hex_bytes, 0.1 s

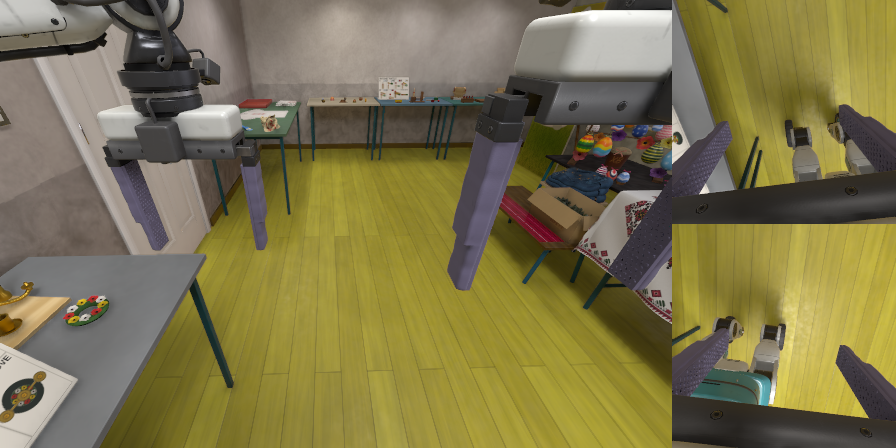R 171 152 172, 0 100 0, 100 0 0, 128. L -172 218 310, 0 100 0, 100 0 0, 128. Base. Head 0 32. Camera 603, 0 53 85, 100 0 0

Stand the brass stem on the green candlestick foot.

80080080080080080000080080080080080080000099180584A800800
